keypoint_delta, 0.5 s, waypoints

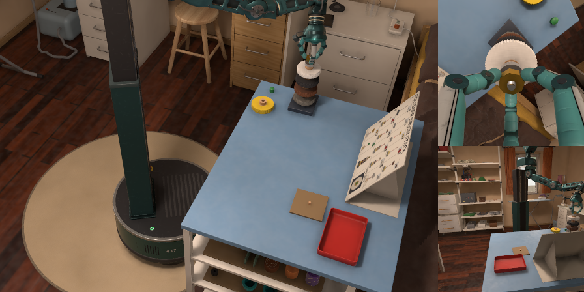R 392 1291 1817, 0 100 0, 7 0 100, 32, tips 0 -25 152, 22 13 152, -20 12 151. Base. Camera 1545, 1 70 71, 100 -1 0

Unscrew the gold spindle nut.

R499498500531500530469501472t500516493i481488490m517490492 B500500500
